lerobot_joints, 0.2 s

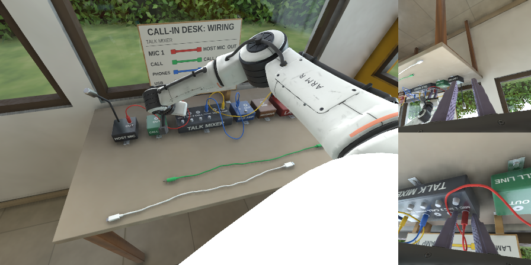R joints 94 21 -123 73 57 -72 113, 663 -285 66, 48 -51 -72, 72 69 -1, 32. L joints -47 63 53 121 108 -56 -41, 418 358 195, 61 -55 -57, 67 74 0, 32. Torso joints 341. Base. Head -33 46. Camera 137 -44 531, 58 -38 -72, -54 -84 0
{"right_j1.pos": 93.6, "right_j2.pos": 20.9, "right_j3.pos": -123.1, "right_j4.pos": 72.9, "right_j5.pos": 57.0, "right_j6.pos": -72.1, "right_j7.pos": 113.0, "right_grip.pos": 25, "left_j1.pos": -47.0, "left_j2.pos": 63.1, "left_j3.pos": 52.5, "left_j4.pos": 120.9, "left_j5.pos": 108.4, "left_j6.pos": -55.6, "left_j7.pos": -40.6, "left_grip.pos": 25, "t1.pos": 341.3, "forward.pos": 0.0, "left.pos": 0.0, "turn_left.pos": 0.0, "pan.pos": -33.0, "tilt.pos": 46.1}

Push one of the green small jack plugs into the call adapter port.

{"right_j1.pos": 94.3, "right_j2.pos": 21.0, "right_j3.pos": -122.7, "right_j4.pos": 74.2, "right_j5.pos": 57.2, "right_j6.pos": -73.2, "right_j7.pos": 113.4, "right_grip.pos": 25, "left_j1.pos": -47.1, "left_j2.pos": 63.1, "left_j3.pos": 52.5, "left_j4.pos": 120.9, "left_j5.pos": 108.4, "left_j6.pos": -55.6, "left_j7.pos": -40.6, "left_grip.pos": 25, "t1.pos": 341.4, "forward.pos": 0.1, "left.pos": -0.1, "turn_left.pos": 0.0, "pan.pos": -32.9, "tilt.pos": 46.0}
